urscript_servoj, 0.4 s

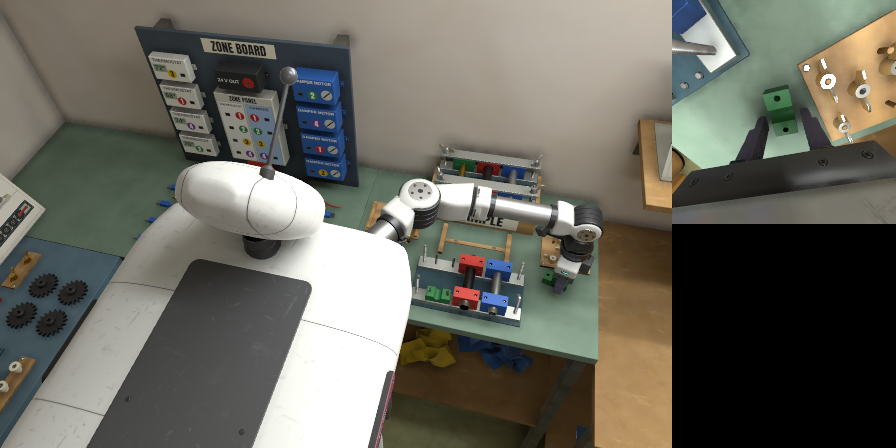R joints 20 90 95 68 88 85 17, 613 -515 867, 0 0 -100, 96 -26 0, 46. Torso joints 638. Base. Camera -246 -286 2034, 60 24 -76, 29 -95 -8
servoj([0.3538, 1.5780, 1.6600, 1.1835, 1.5285, 1.4901, 0.3013])
rq_move(150)
set_torso([0.638])
set_base([0.000, 0.000, 0.0000])

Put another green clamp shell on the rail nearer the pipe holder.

servoj([0.3537, 1.5793, 1.6592, 1.1837, 1.5277, 1.4912, 0.3013])
rq_move(255)
